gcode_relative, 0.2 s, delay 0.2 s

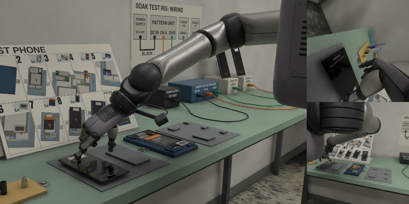R 443 205 42, 41 3 -91, -6 100 0, 60, tips 12 -10 103, 13 89 104, 5 36 62, -8 34 55. Base. Camera -155 598 310, 71 -68 -21, -69 -73 2

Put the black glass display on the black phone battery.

G91 G1 X0.9 Y0.1 Z-3.5 A0.0 B0.0 C0.0 S60.9
